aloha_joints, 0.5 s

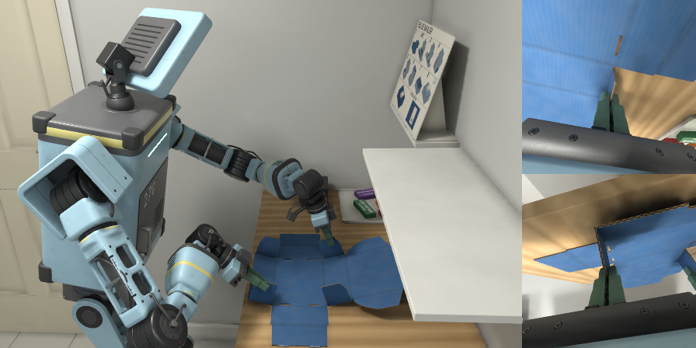R joints 46 29 -80 126 -10 -94 80, 388 -84 70, 76 0 -65, 0 100 0, 3. L joints 63 21 -57 81 37 -85 47, 577 142 68, 33 0 -94, -1 100 0, 2. Torso joints 501. Base. Camera 501 -1133 865, -9 91 -41, 100 9 -4
[1.099, 0.364, -0.988, 1.415, 0.654, -1.488, 0.813, 0.02, 0.796, 0.510, -1.392, 2.191, -0.178, -1.646, 1.397, 0.02, 0.501, 0.000, 0.000, 0.000]

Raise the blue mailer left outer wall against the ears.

[0.980, 0.470, -1.018, 1.692, 0.462, -1.430, 0.962, 0.04, 0.879, 0.467, -1.228, 2.072, 0.210, -1.650, 1.286, 0.04, 0.500, 0.000, 0.000, 0.000]
